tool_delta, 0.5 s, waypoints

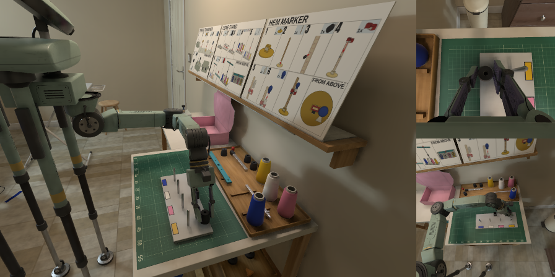R 10 506 495, 15 87 -48, -95 0 -30, 32. Base. Camera 549, 2 43 90, 100 -4 0

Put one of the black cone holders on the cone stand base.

R529520446498499505468 B500500500
